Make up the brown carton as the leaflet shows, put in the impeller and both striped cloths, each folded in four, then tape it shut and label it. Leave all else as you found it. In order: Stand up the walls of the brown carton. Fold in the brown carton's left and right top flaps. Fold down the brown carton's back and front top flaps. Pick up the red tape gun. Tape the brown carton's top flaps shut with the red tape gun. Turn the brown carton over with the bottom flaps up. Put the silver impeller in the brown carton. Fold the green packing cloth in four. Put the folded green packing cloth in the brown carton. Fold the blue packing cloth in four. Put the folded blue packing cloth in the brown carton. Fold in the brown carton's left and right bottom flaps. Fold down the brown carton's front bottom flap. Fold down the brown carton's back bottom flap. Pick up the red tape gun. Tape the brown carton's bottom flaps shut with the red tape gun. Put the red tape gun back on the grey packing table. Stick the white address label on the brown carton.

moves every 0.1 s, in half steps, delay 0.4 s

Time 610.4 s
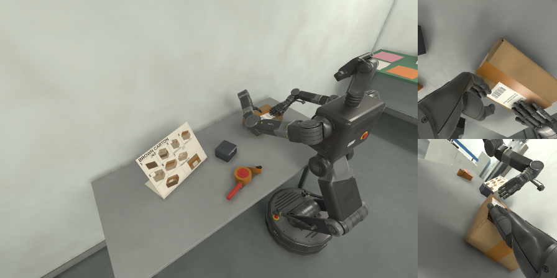C542 R625758582469593481420463452030t555604574i527645596m504654601r482645597l459625583e705710547 L577732559589544513540412524025t515473624i521433625m504433625r487432621l473430609e552692480

L481478480t500503500i500497500m500497500r500497500l500497500e482488487
L484480480t500507500i500493500m500493500r500493500l500493500
L485480482t500503500i500498500m500498500r500498500l500498500
Rm500496504 L485482482t501507500i500493500m500493500r500493500l500493500
L485480482t501502500i500498500m500498500r500498500l500498500
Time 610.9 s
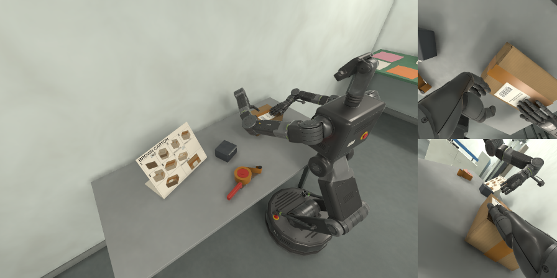C542 R625758582469593481420463452030t555604574i527644596m504654602r482645597l459625583e705710547 L570726555589544513540412524035t515478624i521428625m504428625r487427621l472425610e547690477

L484480480t500507500i500493500m500493500r500493500l500494500
Ri500501499 L486480480t500502500i500498500m501498500r500498500l500499499
L485480482t500507500i500494500m501494500r500494500l500494499
Ri500499500 L485480482t500502500i500498500m500498500r500499500l500498500
L485480482t500507500i500493500m500493500r500494500l501496500
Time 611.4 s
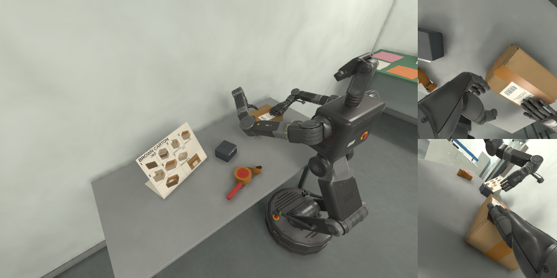C542 R625758582469593481420463452029t555604574i526644597m504653602r482645597l459625583e705710547 L566721551589544513540412524049t515485624i521421625m503421625r487420621l472418610e543689473

L484482480t500502500i500498500m500498500r500498500l500499500e484484484
L486480480t500507500i500494500m500494500r500493500l500495499e482480483
Rm500496505 L486480480t500502500i500498500m500498500r500498500l500499500e482478483
L485480482t500507500i500493500m500493500r500493500l500495498e486482485
L485480482t500511500i500490500m500489500r500490500l500491496e486482488
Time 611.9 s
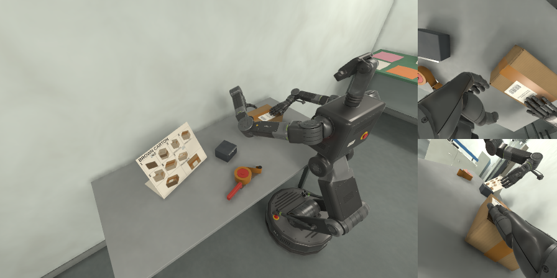C542 R624758582469593481420463452029t555604574i526643596m504653602r482645597l459625583e705710547 L562717547589544513540412524064t515492624i521413626m504413625r487414621l473412609e540687469

Rm500496504 L491488488t500515499i500489500m500485500r500485500l500488495
Lt500511499i500492500m500489500l500490495
Li500494499m500494500r500494500
hold
hold
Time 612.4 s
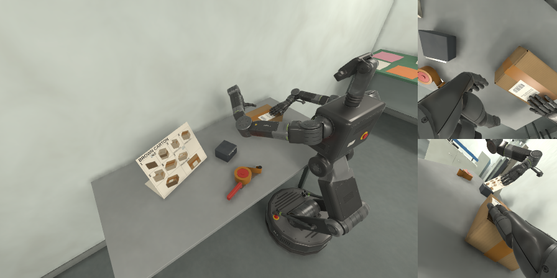C542 R625758582468593481420463452029t555604574i526643596m504654602r482645597l459625583e705710547 L559713543589544513540412524086t515504624i521402626m504402625r487402622l472403606e536683465

hold
R501502498
R501504498
R501506498
R503506499i500499502
R503508499i500499502
R501508498
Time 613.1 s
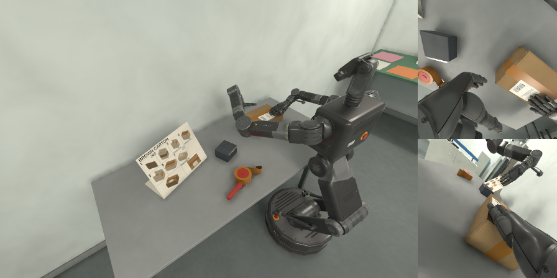C542 R624758582469593481420463452029t555604574i526643596m504653602r482645597l459625583e705710547 L558713543589544513540412524096t515512623i521395624m504394625r487394622l472396602e536682465

Ri500499501m500495506
Ri500499502
Rm499494507
Rr500499501
hold
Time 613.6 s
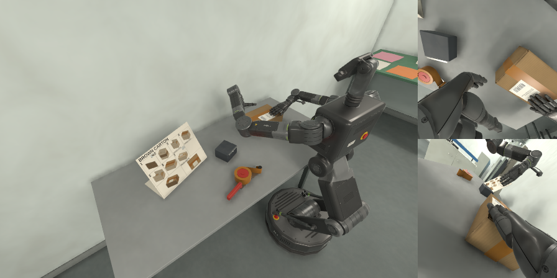C542 R624759582468593481421462452030t555604574i527644596m505655600r482646596l459625583e704710547 L558713543589544513540412524096t515512623i521395624m504394625r487394622l472396602e536682465

R502502497
R501494498r500498502
R501486498
R501482498i501498501
R496480495i501501498
R486484492i500501499m500496504r500501499
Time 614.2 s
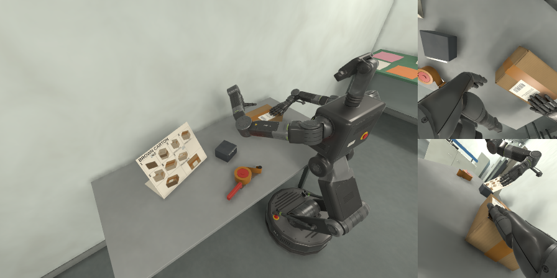C542 R624759582467592480421462452030t555604574i527645596m504654601r482646596l459625583e704710547 L558713543589544513540412524096t515512623i521395624m504394625r487394622l472396602e536682465

R477486487m500500499
R474488485m500504495
R472490484i500501499
R475498484m500503497
R475506484
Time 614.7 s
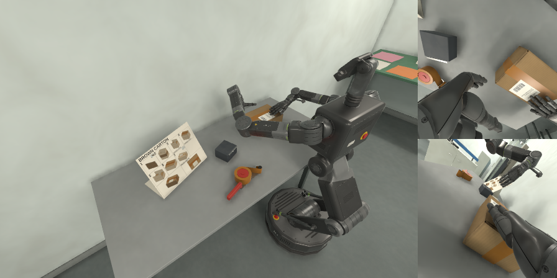C542 R623756581469593481420464452027t555604574i527644596m504649607r483644598l459625583e705710548 L558713543589544513540412524096t515512623i521395624m504394625r487394622l472396602e536682465

R476510482
R480508486
R489506491
R499508497
R501508498
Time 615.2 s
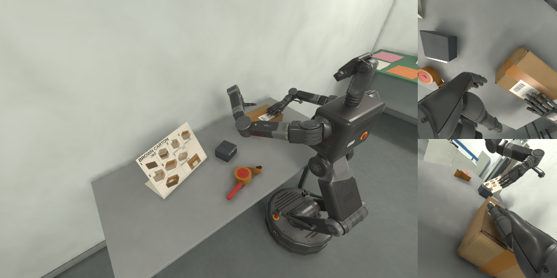C542 R617755578469593481420464452030t555604574i527645595m504653602r482645597l459625583e702710547 L558713543589544513540412524096t515512623i521395624m504394625r487394622l472396602e536682465

R503508499
R501508498m501500500
R501510498
R501510498
R501510498i500499501
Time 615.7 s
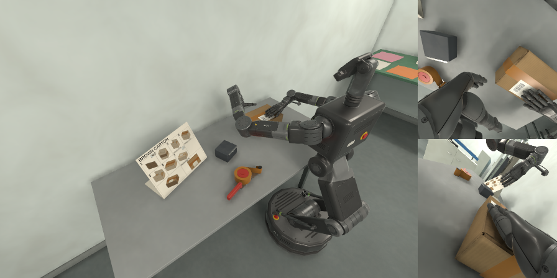C542 R614758576469593481420464452030t555604574i527645595m504653602r482645597l459625583e700712546 L558713543589544513540412524096t515512623i521395624m504394625r487394622l472396602e536682465

Rm500497503r500498502
R502506497m500497504
R502506497502500497500r499497503
Ri499498502m500496505
R502504497
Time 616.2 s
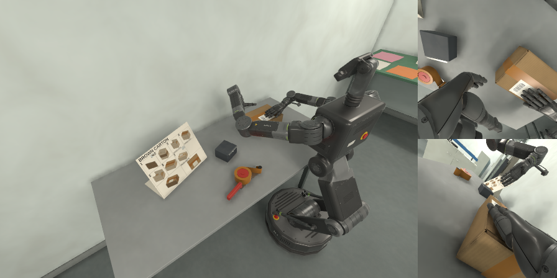C542 R614759576468593481420463452031t555604574i527646594m505656599r483646595l459625583e699712546 L558713543589544513540412524096t515512623i521395624m504394625r487394622l472396602e536682465

R504498497i499497503m500495505r500497504
R504490497i500496504m500495506e507488508
R503484499r500497504
R501480498i500497503r500498502
R494480494i500501500r500501500
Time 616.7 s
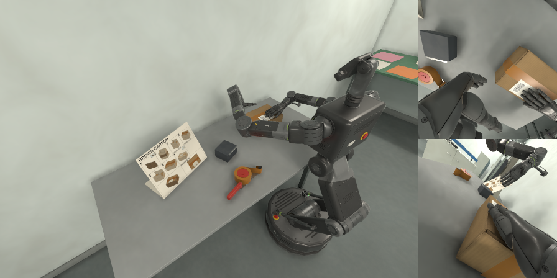C542 R614759576467592481421462452031t555604574i527645595m504655600r482646596l459625583e699712546 L558713543589544513540412524096t515512623i521395624m504394625r487394622l472396602e536682465

R487482490502500497500i500502499m501500500r500502498
R481484485i500502498m500502497r500502498
R479488484m500503497
R479494484m500502497
R478502486
